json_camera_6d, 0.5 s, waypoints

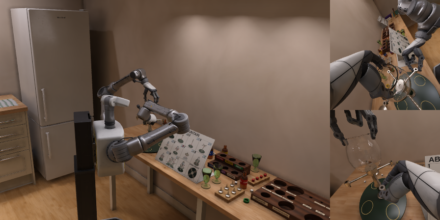R -136 98 2173, -38 48 79, 86 -13 49, 7, tips 15 30 134, 18 58 135, 7 48 73, -11 44 65. L -115 -68 2231, -3 96 29, -88 -17 45, 77, tips 11 -5 134, 26 -98 136, 7 -99 135, -11 -47 60. Base. Camera 1782, 3 -95 -30
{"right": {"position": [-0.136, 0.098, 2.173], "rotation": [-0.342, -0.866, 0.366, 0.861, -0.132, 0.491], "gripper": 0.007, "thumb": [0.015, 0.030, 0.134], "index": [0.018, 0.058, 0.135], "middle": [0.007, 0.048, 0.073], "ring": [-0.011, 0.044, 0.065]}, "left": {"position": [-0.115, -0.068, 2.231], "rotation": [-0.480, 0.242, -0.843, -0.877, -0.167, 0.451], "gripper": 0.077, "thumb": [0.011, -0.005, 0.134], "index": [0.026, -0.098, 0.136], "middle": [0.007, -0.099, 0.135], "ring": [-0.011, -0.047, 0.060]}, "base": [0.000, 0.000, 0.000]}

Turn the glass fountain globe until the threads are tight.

{"right": {"position": [-0.129, 0.097, 2.173], "rotation": [-0.374, -0.860, 0.348, 0.833, -0.146, 0.534], "gripper": 0.000, "thumb": [0.019, 0.066, 0.120], "index": [0.024, 0.027, 0.118], "middle": [0.007, 0.048, 0.069], "ring": [-0.011, 0.045, 0.061]}, "left": {"position": [-0.115, -0.068, 2.231], "rotation": [-0.555, 0.233, -0.799, -0.832, -0.185, 0.523], "gripper": 0.062, "thumb": [0.009, -0.043, 0.128], "index": [0.026, -0.079, 0.135], "middle": [0.006, -0.082, 0.133], "ring": [-0.012, -0.046, 0.060]}, "base": [0.000, 0.000, 0.000]}
